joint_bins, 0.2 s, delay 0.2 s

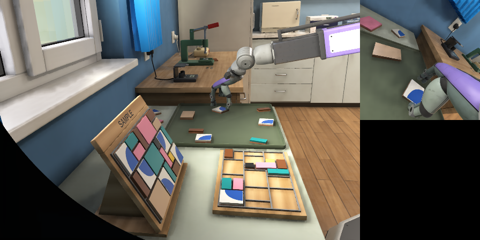R joints 12 79 131 -24 -48 42, 729 -194 812, 0 0 -100, 73 -69 0, 60, tips 15 10 122, 24 85 123, 6 85 123, -8 31 78, -19 32 70. Torso joints 630. Base. Camera 777 1093 1205, 9 -94 -33, -100 -8 -4

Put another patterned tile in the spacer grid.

128 128 129 128 128 128 166 128 128 128 128 128 128 128 128 128 128 128 128 128 128 128 128 128 128 128
